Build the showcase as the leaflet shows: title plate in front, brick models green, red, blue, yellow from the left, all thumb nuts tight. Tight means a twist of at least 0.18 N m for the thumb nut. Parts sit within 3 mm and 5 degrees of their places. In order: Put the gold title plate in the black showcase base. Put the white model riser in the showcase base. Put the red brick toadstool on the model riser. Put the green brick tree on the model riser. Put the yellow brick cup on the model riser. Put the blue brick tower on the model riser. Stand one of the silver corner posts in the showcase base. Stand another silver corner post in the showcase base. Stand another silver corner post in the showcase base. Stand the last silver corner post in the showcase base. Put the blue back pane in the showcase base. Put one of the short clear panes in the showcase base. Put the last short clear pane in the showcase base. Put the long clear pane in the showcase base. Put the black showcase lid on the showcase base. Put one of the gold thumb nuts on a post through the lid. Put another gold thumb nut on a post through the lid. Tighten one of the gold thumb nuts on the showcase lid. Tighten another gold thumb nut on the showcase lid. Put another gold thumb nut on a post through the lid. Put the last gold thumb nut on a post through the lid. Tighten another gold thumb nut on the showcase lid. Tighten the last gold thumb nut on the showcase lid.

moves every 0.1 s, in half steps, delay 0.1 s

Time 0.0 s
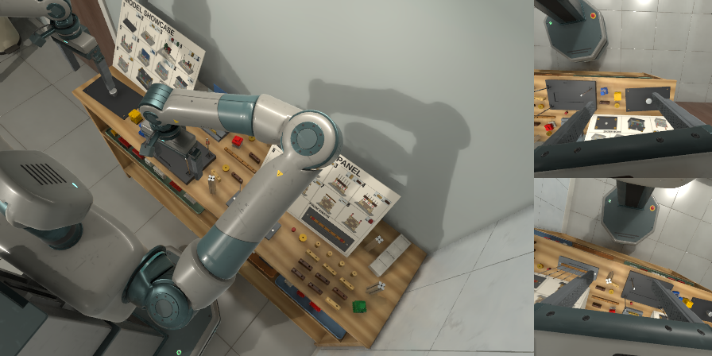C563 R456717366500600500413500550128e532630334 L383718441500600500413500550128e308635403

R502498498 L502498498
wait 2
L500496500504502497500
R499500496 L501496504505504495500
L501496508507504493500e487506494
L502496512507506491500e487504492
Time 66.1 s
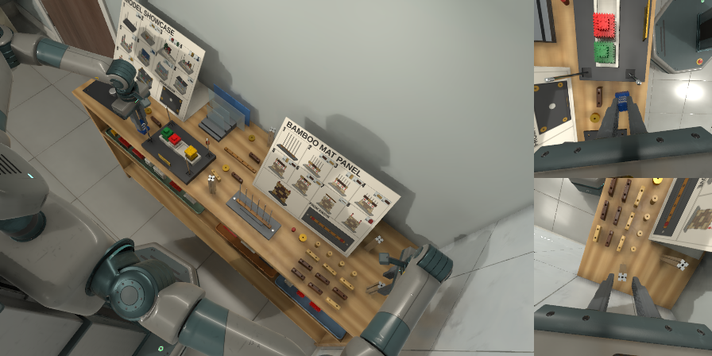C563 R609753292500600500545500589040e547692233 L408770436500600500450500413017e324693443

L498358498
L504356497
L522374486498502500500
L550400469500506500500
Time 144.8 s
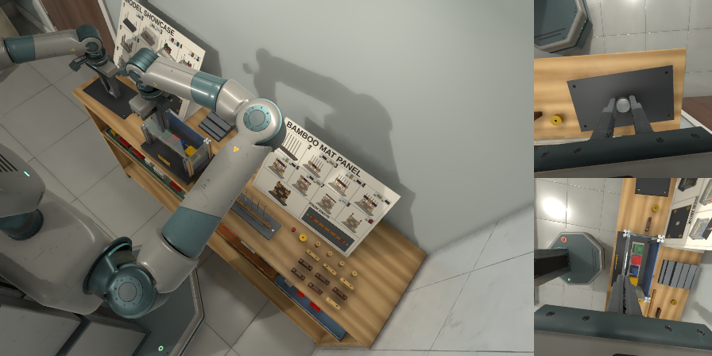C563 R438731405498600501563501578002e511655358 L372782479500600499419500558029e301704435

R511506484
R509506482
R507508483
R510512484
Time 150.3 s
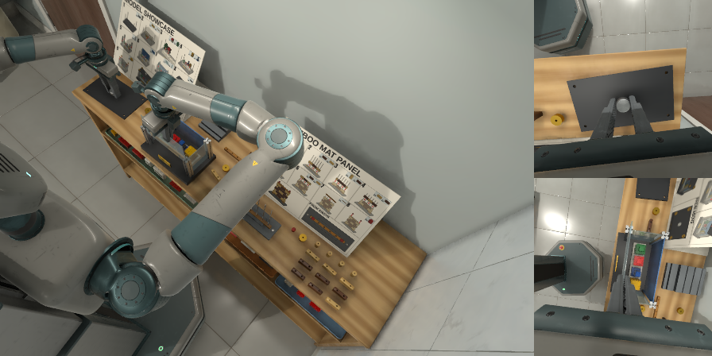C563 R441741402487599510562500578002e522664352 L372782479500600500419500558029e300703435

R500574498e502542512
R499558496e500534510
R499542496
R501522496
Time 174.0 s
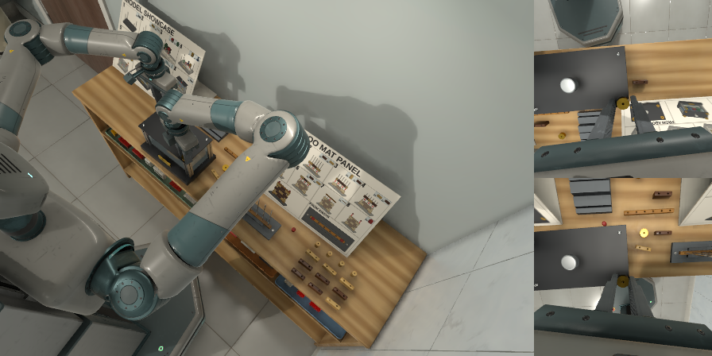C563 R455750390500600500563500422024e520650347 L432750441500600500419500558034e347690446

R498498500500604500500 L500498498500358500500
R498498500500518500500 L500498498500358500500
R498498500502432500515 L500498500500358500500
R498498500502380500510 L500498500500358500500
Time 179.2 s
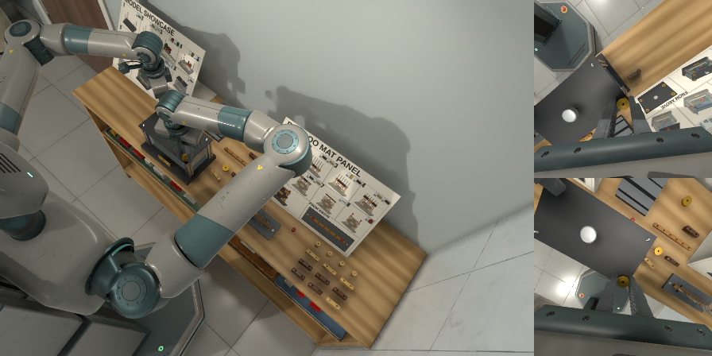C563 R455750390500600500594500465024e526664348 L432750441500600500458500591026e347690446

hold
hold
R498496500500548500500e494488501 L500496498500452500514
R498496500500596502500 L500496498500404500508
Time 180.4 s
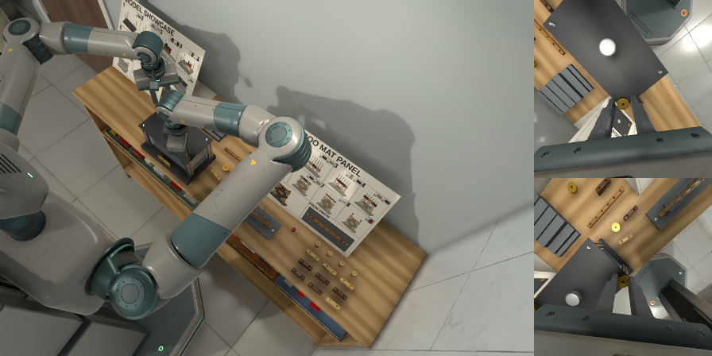C563 R455750390500600500501500400030e523656347 L432750441500600500409500458034e347688446

R500500498500360500500 L500498498500358500500
R499500496500358500500 L502498498500358500500
R499500496500358500500 L500498498500358500500
R500498498502358500500e509528503 L500498498500358500500
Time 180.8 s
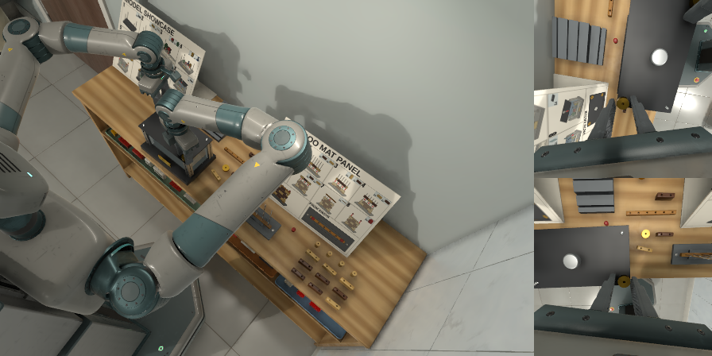C563 R455750391500600500573500431034e525661348 L432750442500600500472500404034e347688446

R500498498502358500500 L500498498502358500500
R500498498502358500500 L500498498502358500500e504490499
R500498498500358498500 L500498498500358500500
R502498498500358498500 L500498498500358500500
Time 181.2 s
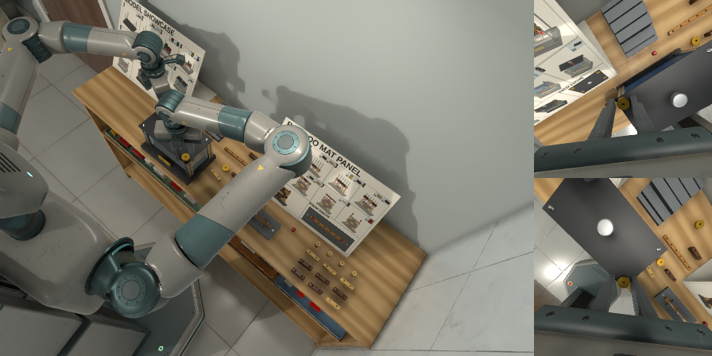C563 R455750391499600500600500510034e527666348 L432750442500600500555500416034e347687446

R500500498500358500500e505524503 L499498496500358500500
R500500498500358500500 L500498498500358502500
R500500498500358500500 L499496496500358502500
R500498498500358500500 L500498498500358500500e504492499
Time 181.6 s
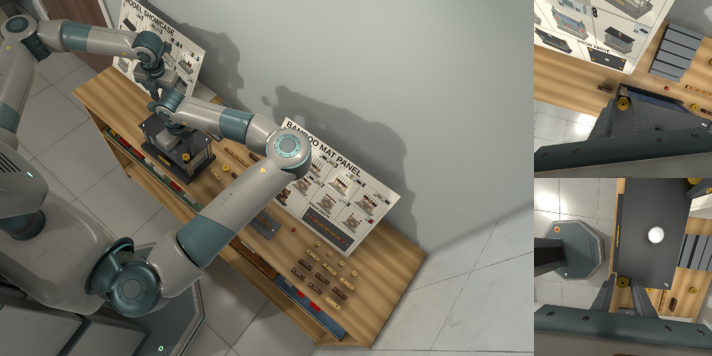C563 R455750391500600500558500582034e527670349 L432750442500600500599500486034e347686446

R500498498500358500500 L500498498500358500500
R499498496500358500500e504522501 L500498498500358500500
R500498498502358500500 L500498498500364500500
R500498498502358500500 L500498498500436500500
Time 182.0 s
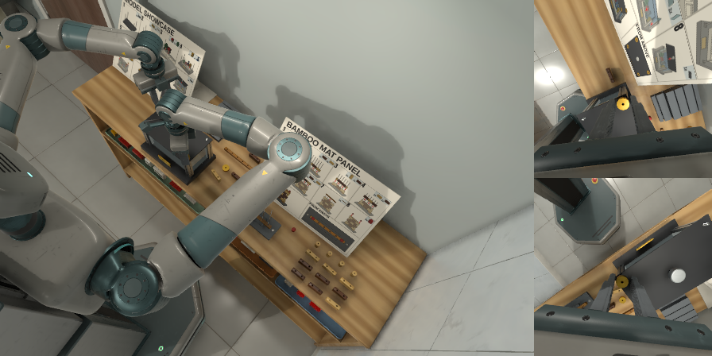C563 R455750391500600500476500597034e528674349 L432750442500600500575500566034e347684445

R500500498500358500500e502516502 L500498498500528500486
R500498498500358498500 L500498498500600500500
R500498498500358498500 L500498498500632500500
R500498498502358500500 L500498498500640500500e508506501
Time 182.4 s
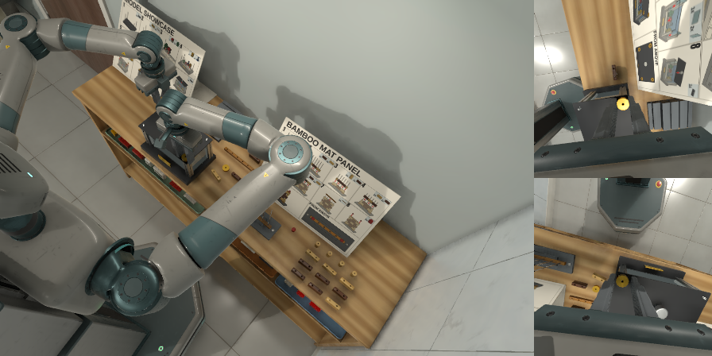C563 R455750391500600500411500546034e529676349 L432750442500600500571500570024e347685445

R500500498500358500500 L500498498500642500494
R499498496500358500500 L500498498500642500500
R500500498502358498500e500516502 L500498498500642500500
R500498498502402500500 L500498498500642500500
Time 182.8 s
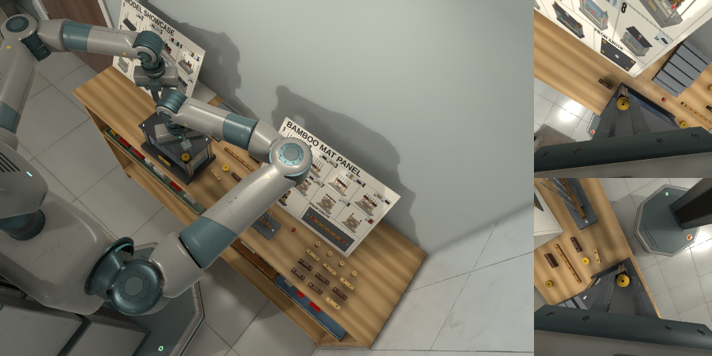C563 R455750391499600500407499463034e529680350 L432750442500600500600500493024e347686446

R500498498500490500500 L500498498500642498500e500504500
R500498498500574500485 L500498498500642498500
R500498498500624500500 L500498498500642498500
R500498498500638500500e496486501 L500498498500642500500
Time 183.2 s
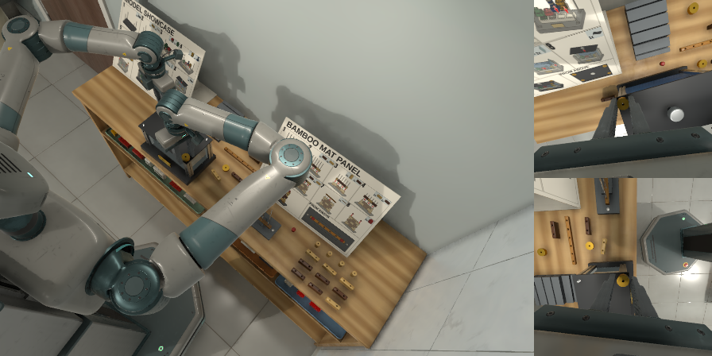C563 R455750391499600500418500443025e529680350 L432750442500600500560500420024e347687446

R500498498500642500500 L500498498500642500500
R498498498500642500493 L500498498500642500500
R497498496500642502500e498484498 L500498498500642500500
R497498496500642502500 L498498498498644500500
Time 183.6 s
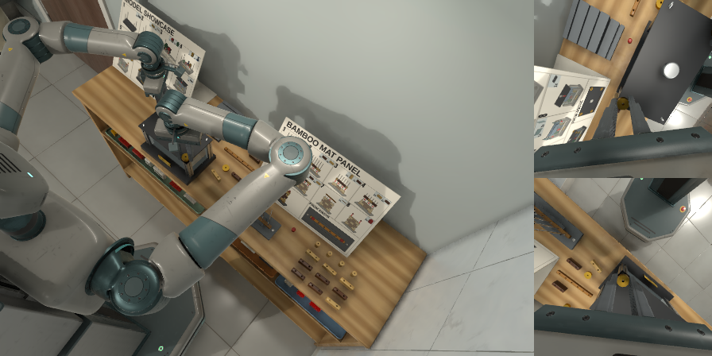C563 R455750391500600500403500523025e529678350 L432750441500600500479500402024e347688446

R496498499500642502500 L500498498498644500500
R496498499500642502500e498484498 L500498498498642500500
R498498500500642502500 L500496498500642500500e502500500
R498498500500642502500 L500496498500642500500
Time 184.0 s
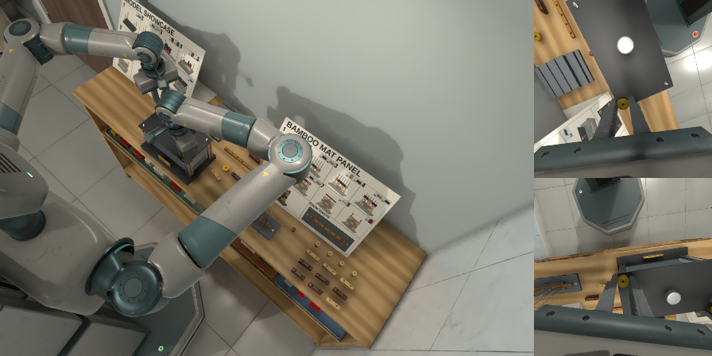C563 R455750390500600500453500589024e528674349 L432750441500600500412500452024e347689446

R498498500500642502500e496482499 L500496498500642500500
R496498501500642502500 L500496500500642500500
R496498501500642502500 L500496500500642500500
R496498501500642502500 L500496500500642500500
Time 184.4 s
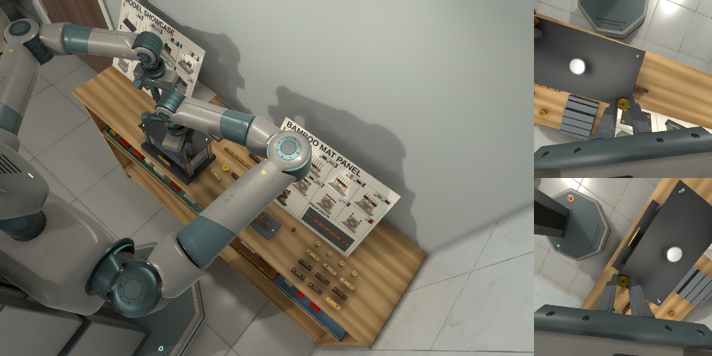C563 R455750390500600500536500593024e528671349 L432750441500600500406500534024e347689446

R496498501500642502500e494478499 L500496498500642500500
R496498501502644502500 L500496498500642500500
R498498500502644502500 L500496498500592500500
R498498500502642502500 L500496498500500500500
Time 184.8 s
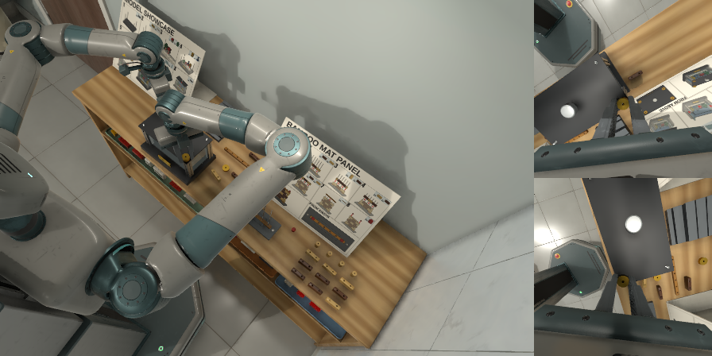C563 R455750390500600500594500534024e527667349 L432750441500600500464500593024e347690446

R498498500500642502500e493476497 L500496498500418500514
R498498500500642502500 L500496498500374500510
R498498500500642500500 L500496498500362500500e502490500
R498498500502642500500 L500500498500358500500
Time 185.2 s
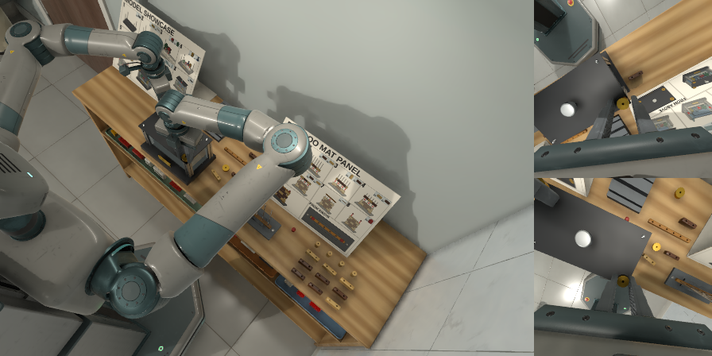C563 R455750390500600500587500451024e526662348 L432750441500600500444500583034e347690446

R498498500502642500500 L500498498500358500500
R498498500500642500500e488474500 L500498498500358500500
R498498500500620500500 L500498498500358500500
R498498500500538500500 L500500498500358500500
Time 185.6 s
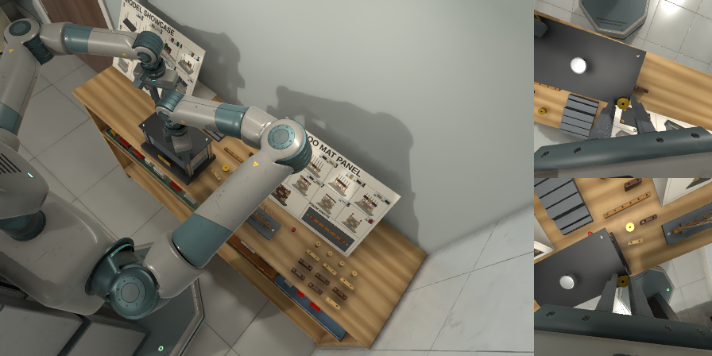C563 R455750390500600500520500402024e524658348 L432750441500600500401500512034e347689446

R498498500502450500515 L500500498500358500500
R498498500502386500510 L500500498500358500500
R498498500500362500500e511532504 L500498498500358500500e502494502
R500498498500358500500 L498498498500358500500
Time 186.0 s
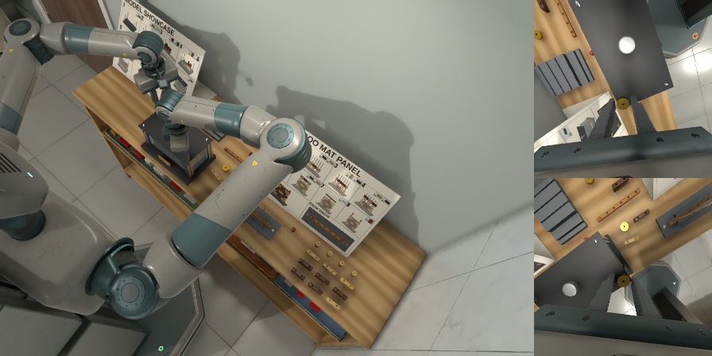C563 R455750391500600500525500403034e524658348 L432750441500600500426500433034e348689446

R500498498500358500500 L498496498502358500500
R500498498502358500500e512528500 L500496498502358500500
R500498498502358500500 L500496498500358500500
R502498498500358500500 L500498498500358500500
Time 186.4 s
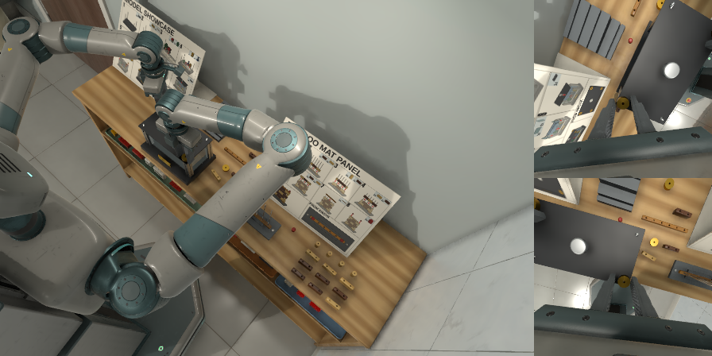C563 R455750391500600500590500456034e526663348 L432750442500600500502500400034e347688446

R500498498500358500500 L500498498500358500500e504492499
R500498498500358500500e505524503 L500498498500358500500
R500500498502358500500 L500498498500358500500
R500498498502358500500 L499498496500358500500
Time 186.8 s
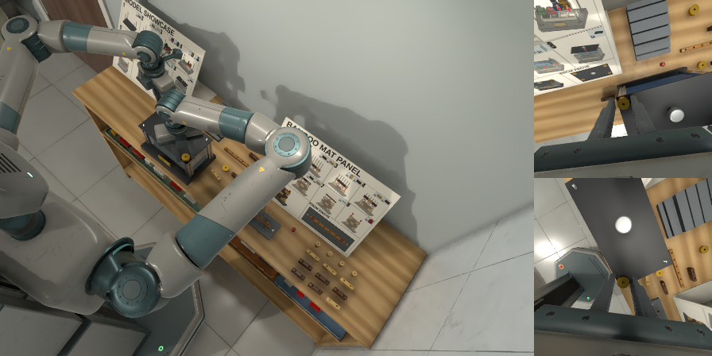C563 R455750391499600500592501539034e527668349 L432750442500600500577500436034e347686446

R500500498502358500500 L499498496500358502500
R500500498500358498500e505522503 L500498498500358502500
R499498496500358498500 L500498498500358502500
R499498496500358498500 L500498498502358500500
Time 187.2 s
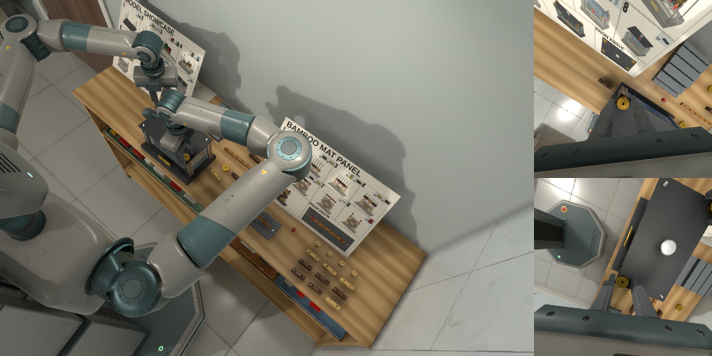C563 R455750391500600500531500595034e528672349 L432750441500600500599500516034e347686446

R500498498500358500500e504522501 L500498498502358500500e504490499
R500498498500358500500 L500498498500386500500
R500498498500358500500 L500498498500472500500
R500500498500358500500e504520501 L500498498500560500485
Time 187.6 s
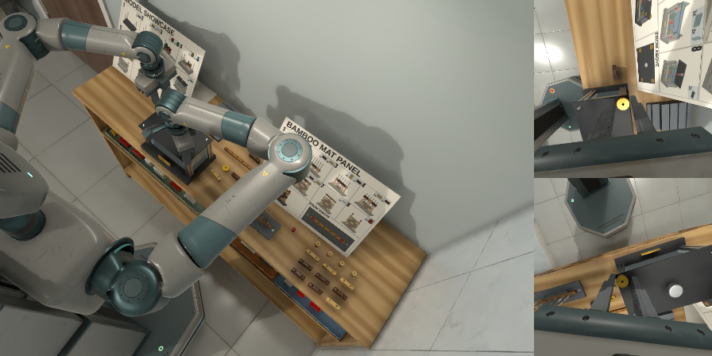C563 R455750391500600500448500586034e529675349 L432750442500600500556500583034e347684445

R500500498502358500500 L500498498500618500500
R500498498502366500500 L500498498500630500500
R499498496500406498500 L500498498500594500500
R500498498500452498500 L500498498500548500492
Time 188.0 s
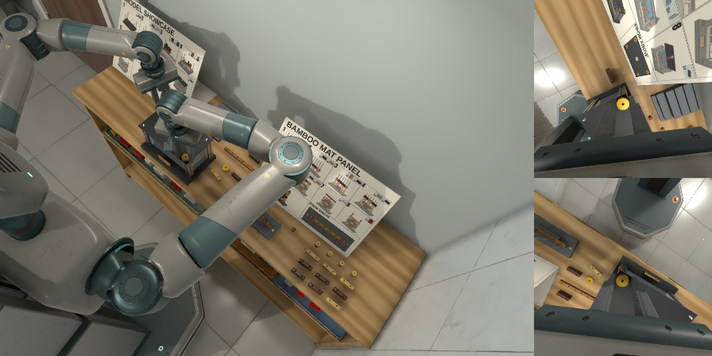C563 R455750391499600500402499518034e529678349 L432750442500600500588500547026e347685445

L500498498500516500500
hold
hold
hold
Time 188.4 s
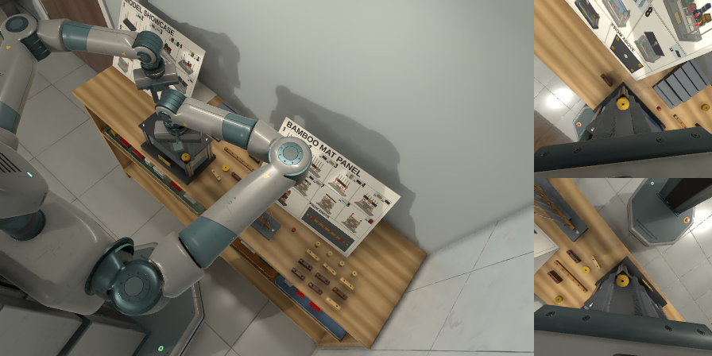C563 R455750391500600500400500497034e529679350 L432750442500600500596500528026e347685446

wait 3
L501498496
hold
hold
R500498498500452500500 L501498496500548500500
R502498498500404500500e502510500 L501498496500594500500
R502498498500370500500 L501498496500630500500
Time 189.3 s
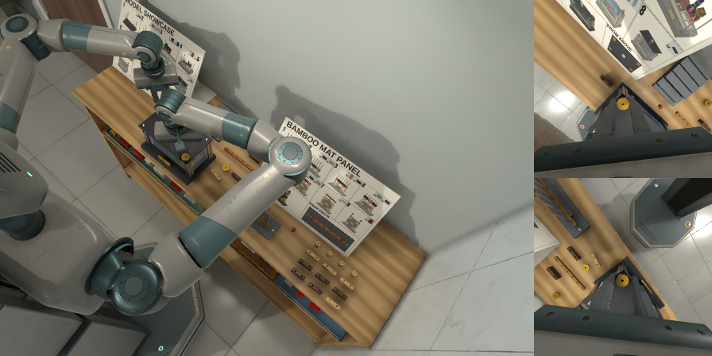C563 R455750391500600500401500483034e529679350 L432750442500600500599500514026e347686446

R501498496500366500500 L501498496500640500500e508506501
R499498496500436500500 L501498496500642500500
R499500496502526500485 L501498496500642500500
R500500498502600500500 L501498496500642500500
